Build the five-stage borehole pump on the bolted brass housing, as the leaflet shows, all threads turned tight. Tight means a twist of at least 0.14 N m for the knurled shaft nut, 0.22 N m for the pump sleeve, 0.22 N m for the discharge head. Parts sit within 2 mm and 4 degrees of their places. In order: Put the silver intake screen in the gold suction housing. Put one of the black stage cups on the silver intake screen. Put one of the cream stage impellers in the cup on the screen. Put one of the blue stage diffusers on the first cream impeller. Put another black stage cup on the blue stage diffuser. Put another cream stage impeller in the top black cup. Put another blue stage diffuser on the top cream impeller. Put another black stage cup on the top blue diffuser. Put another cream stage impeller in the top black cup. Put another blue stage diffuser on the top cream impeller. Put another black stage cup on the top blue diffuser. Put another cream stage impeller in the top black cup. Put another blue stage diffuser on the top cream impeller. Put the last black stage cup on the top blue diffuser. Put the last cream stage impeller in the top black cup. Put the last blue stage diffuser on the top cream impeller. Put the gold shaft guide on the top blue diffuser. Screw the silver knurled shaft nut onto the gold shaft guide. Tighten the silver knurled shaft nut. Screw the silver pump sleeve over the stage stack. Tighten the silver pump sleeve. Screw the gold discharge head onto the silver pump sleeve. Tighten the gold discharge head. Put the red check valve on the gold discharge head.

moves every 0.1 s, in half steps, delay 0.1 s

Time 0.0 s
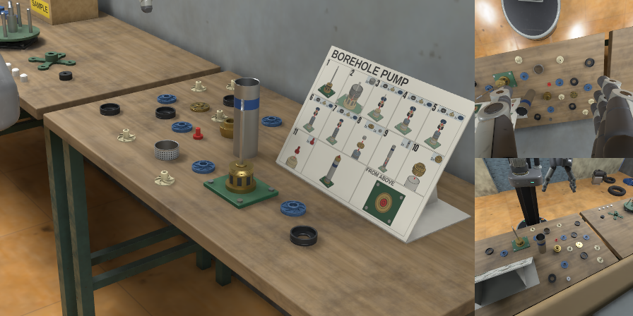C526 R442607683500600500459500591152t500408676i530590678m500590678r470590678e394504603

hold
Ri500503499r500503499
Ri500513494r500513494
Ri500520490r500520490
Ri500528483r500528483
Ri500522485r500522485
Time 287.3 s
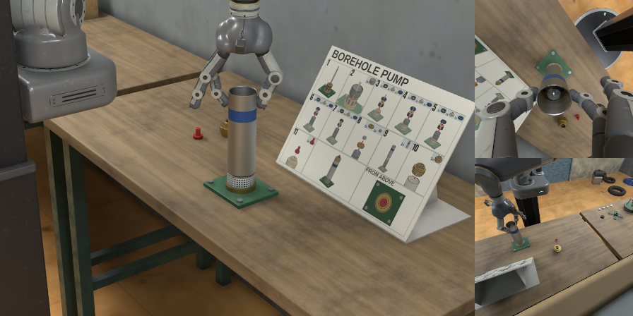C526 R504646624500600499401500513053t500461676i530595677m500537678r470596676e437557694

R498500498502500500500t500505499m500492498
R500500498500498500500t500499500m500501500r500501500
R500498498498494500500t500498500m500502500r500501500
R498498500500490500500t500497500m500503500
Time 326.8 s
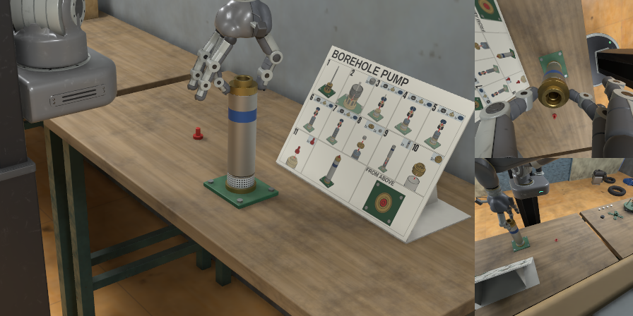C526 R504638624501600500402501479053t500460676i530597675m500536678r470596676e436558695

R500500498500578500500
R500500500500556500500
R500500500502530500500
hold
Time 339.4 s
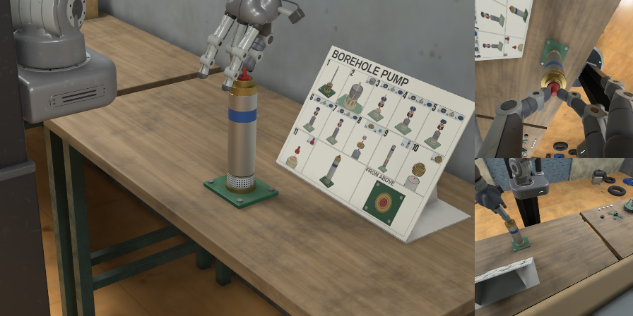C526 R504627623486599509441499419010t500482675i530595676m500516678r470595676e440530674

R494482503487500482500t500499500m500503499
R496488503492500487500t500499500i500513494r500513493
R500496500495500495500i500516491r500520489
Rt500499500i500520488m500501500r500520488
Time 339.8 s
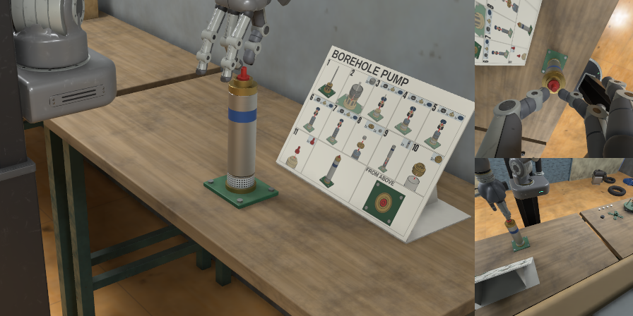C526 R504624624500600501441501419015t500480675i530599674m500518678r470599674e427533682

Rt500498501i500516489r500516489
Ri500512491r500507494
Rt500503501i500508493m500497501r500507493
Rt500505500m500496500
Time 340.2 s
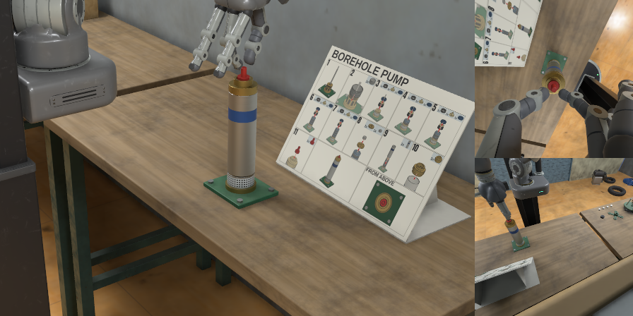C526 R504624623500600500441500419017t500479676i530620661m500519678r470619662e427534682

R500502500m500496500
Rt500506500m500495500
R500502500t500505500m500495500
R500504500t500505500m500495500
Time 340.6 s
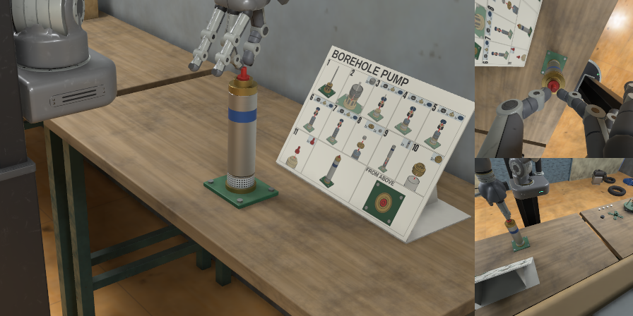C526 R504624623500600500441500419008t500484676i530625657m500515678r470619662e427534682

R500506500t500505500m500495500
R500506500t500505500m500495500
R500508500t500504498i500499501m500493497r500505496
R500514500i500496503r500503497
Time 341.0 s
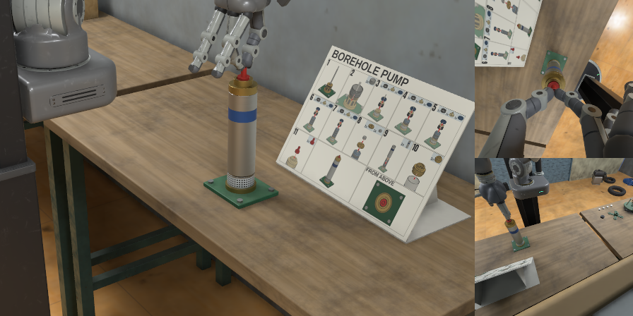C526 R504625623500600500441500419000t500488676i530625657m500510678r470619662e427534682

R500520500i500495505r500502498
R500524500i500495504
R500526500i500496504r500502498
R500524500
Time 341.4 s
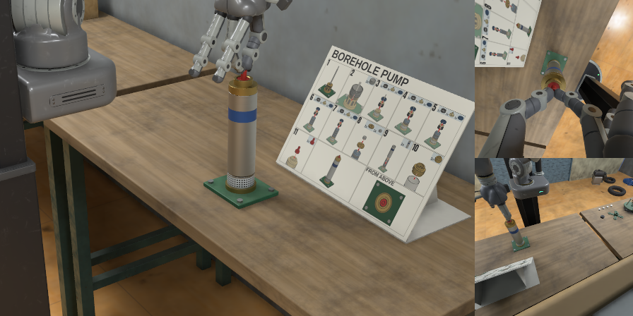C526 R504627623500600500441500419000t500488675i530621660m500509677r470618663e428535683

R502528498
Ri500501499r500503497
hold
hold
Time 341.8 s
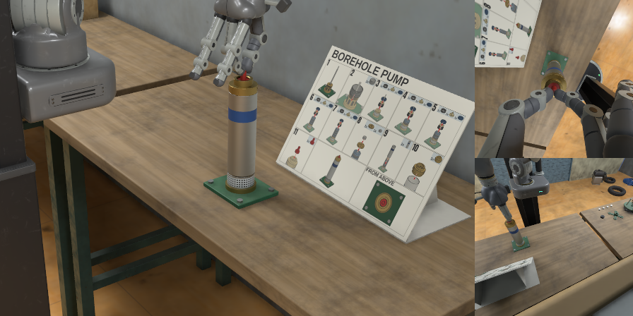C526 R504628624501600500441500420000t500487675i530618663m500510676r470616665e429536683

R500514500t500503500i500502499m500497500r500503498
R500504500t500501500i500501499m500499500r500502499
R502496498t500499500m500501500
R502492498t500497500m500503500
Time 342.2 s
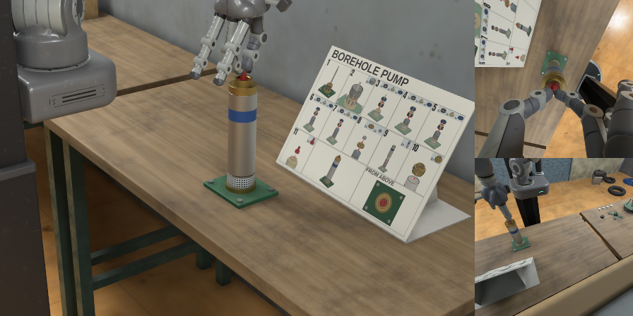C526 R504628624500600500441500420001t500486676i530618663m500511676r470616665e428535683

R500492500t500496500m500504500
R500498500t500495500i500501499m500504500r500501499
R500506500t500495500i500504497m500505501r500505496
R500512500t500496500i500505496m500504501r500506495
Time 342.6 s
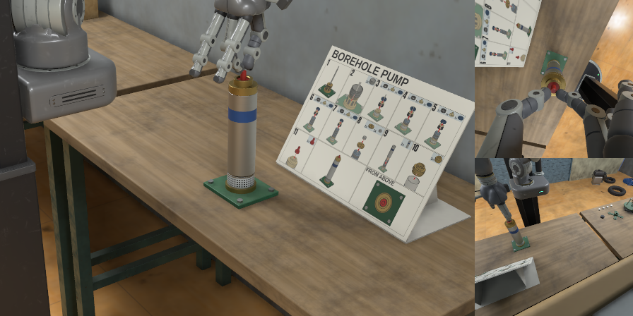C526 R504627623500600500441500419009t500482676i530619662m500514676r470617664e428535683

R500510500i500505496m500504501r500506495
R500508500r500504497
Rm500502501r500503497
Ri500501499
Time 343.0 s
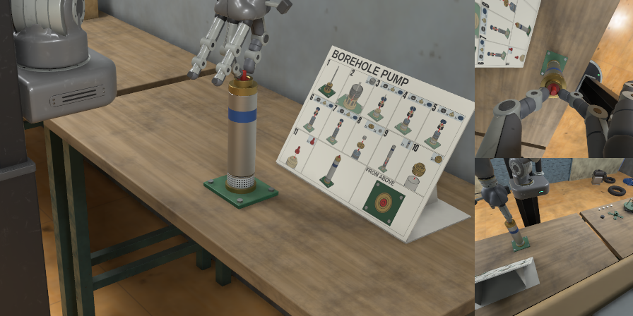C526 R504629623500600500441500419016t500479676i530624658m500518677r470623659e429536683

Rr500503498
Rr500504496
Rt500504500m500496500r500503497
Rm500495500
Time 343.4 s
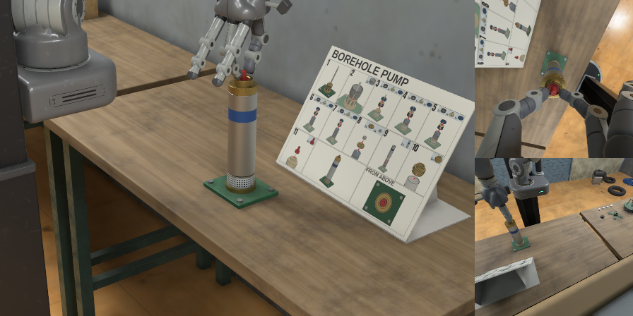C526 R504629623500600500441500419017t500479676i530623658m500519678r470624657e429536683

Rt500504500m500495500
Rt500504500m500495500
Rt500499500m500495500
Rt500501500m500498499r500499501
Rt500501499i500499500r500496503
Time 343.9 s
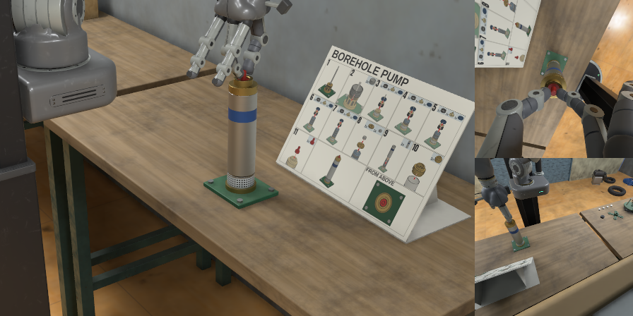C526 R504629623500600500441500419009t500482676i530623659m500514679r470625656e429536683

Rt500502499i500499501r500495504
Rr500495504
Ri500501499r500497503
Rm500498499
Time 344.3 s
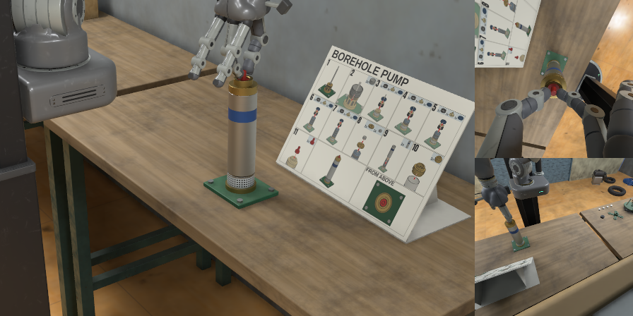C526 R504629624500600500441500419009t500482676i530621660m500515678r470620661e429536683

hold
R500498500i500499501
Ri500498502r500499501
R500496500
R500496500i500500499
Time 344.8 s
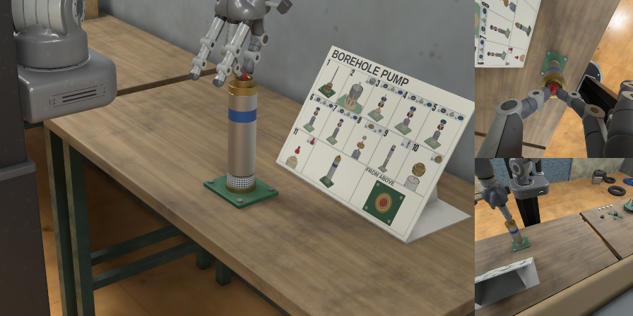C526 R504629624500600500441500419009t500482676i530620661m500515678r470619662e429536683

R500496500r500501499
hold
hold
Rr500499500
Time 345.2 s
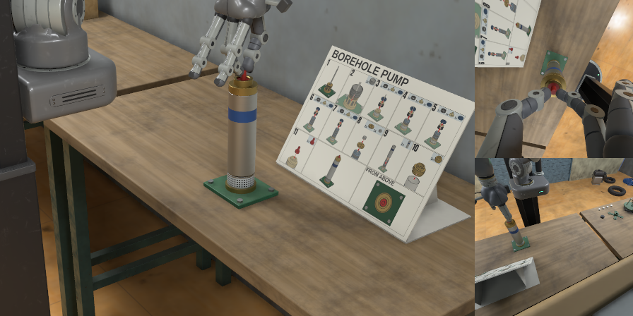C526 R504628624500600500441500419008t500483675i530616665m500514678r470619662e428535683

hold
Rr500499501
hold
Rt500500501i500505496m500499500
R500498500t500483506i500509493m500517505r500501499
R500496500t500449508m500548507r500504496
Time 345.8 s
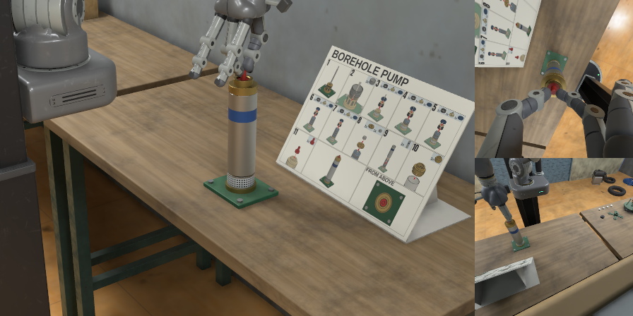C526 R504628624500600500441500419009t500482676i530616664m500514678r470618663e428535683

R500488500t500431501i500505496m500565502r500506494
R500478500t500443496i500503497m500560495r500506495
R500460500i500502498
R500444500t500481493
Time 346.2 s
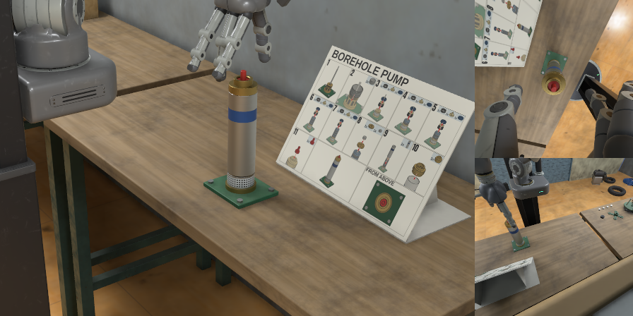C526 R504624624500600500441500419138t500420681i530622659m500581681r470624657e427534682

R500436498i500504496
R500434498
R500434500t500498499
R500438500
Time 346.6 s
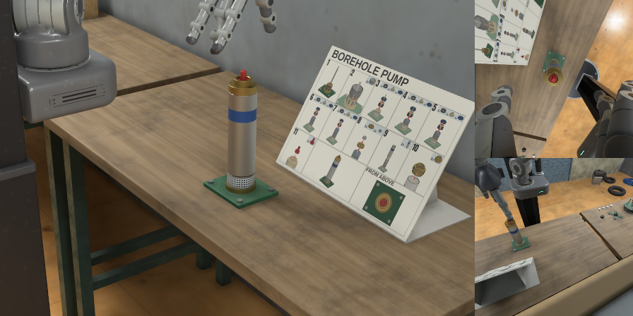C526 R504610623500600500441500419152t500407676i530622659m500590678r470625657e423530679

R500454500
R500470500
R502486500
hold
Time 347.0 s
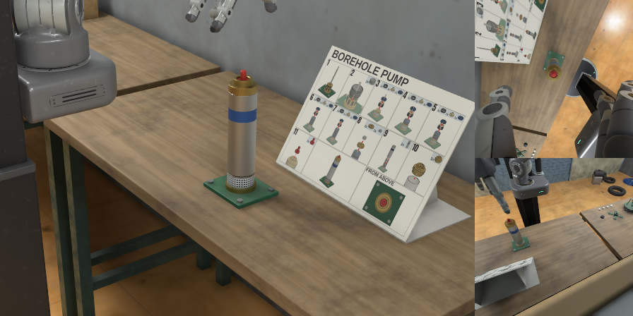C526 R504600624500600500441500419152t500407676i530622659m500590678r470625657e420526676

hold
hold
hold
hold
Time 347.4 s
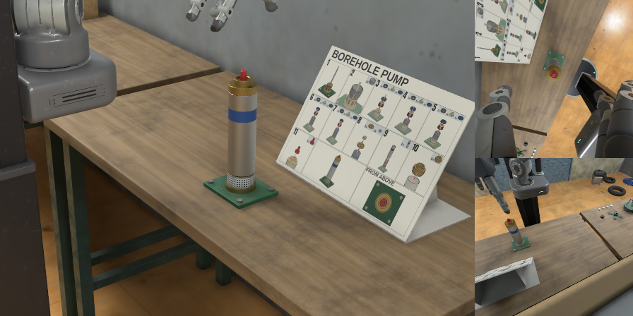C526 R504600623500600500441500419152t500407676i530622659m500590678r470625657e420526676

hold
hold
hold
hold
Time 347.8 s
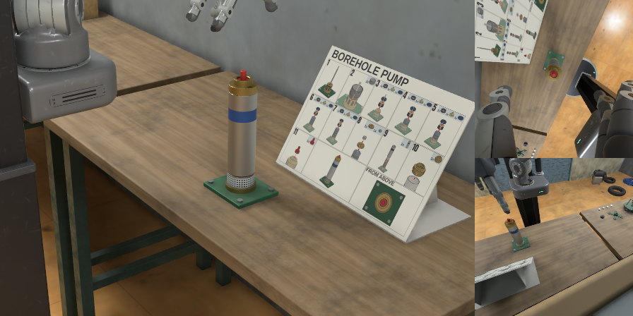C526 R504600623500600500441500419152t500407676i530622659m500590678r470625657e420526676

done
